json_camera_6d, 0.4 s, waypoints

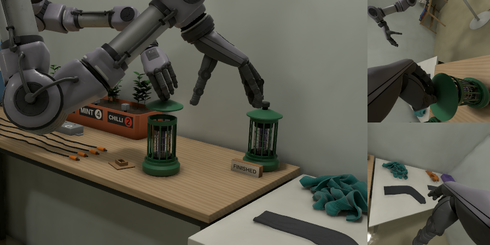R 80 -44 1057, -3 97 26, 99 0 13, 96, tips 15 -12 123, 26 105 124, 5 106 125, -16 106 122, -40 102 103. L -60 -82 1590, 39 88 29, -13 -26 96, 19, tips 14 -25 124, 21 -58 127, 5 -60 126, -11 -50 122, -29 -51 109. Base. Camera 1362, 4 -97 -25
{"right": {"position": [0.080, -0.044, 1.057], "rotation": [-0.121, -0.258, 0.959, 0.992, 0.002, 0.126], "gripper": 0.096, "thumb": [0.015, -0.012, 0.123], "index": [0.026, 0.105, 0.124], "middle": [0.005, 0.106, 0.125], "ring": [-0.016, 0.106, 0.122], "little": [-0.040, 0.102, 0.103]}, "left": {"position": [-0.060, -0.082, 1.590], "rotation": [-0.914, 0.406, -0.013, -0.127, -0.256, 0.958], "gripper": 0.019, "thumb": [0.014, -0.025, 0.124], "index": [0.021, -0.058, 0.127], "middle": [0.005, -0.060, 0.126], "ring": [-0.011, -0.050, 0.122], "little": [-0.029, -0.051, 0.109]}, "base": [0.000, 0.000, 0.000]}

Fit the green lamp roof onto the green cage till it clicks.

{"right": {"position": [0.080, -0.044, 1.057], "rotation": [-0.121, -0.257, 0.959, 0.992, 0.002, 0.126], "gripper": 0.096, "thumb": [0.015, -0.012, 0.123], "index": [0.026, 0.105, 0.124], "middle": [0.005, 0.106, 0.125], "ring": [-0.016, 0.106, 0.122], "little": [-0.040, 0.102, 0.103]}, "left": {"position": [-0.065, -0.069, 1.588], "rotation": [-0.915, 0.404, -0.008, -0.119, -0.250, 0.961], "gripper": 0.004, "thumb": [0.019, -0.052, 0.116], "index": [0.019, -0.040, 0.120], "middle": [0.005, -0.048, 0.121], "ring": [-0.011, -0.050, 0.122], "little": [-0.029, -0.052, 0.109]}, "base": [0.000, 0.000, 0.000]}
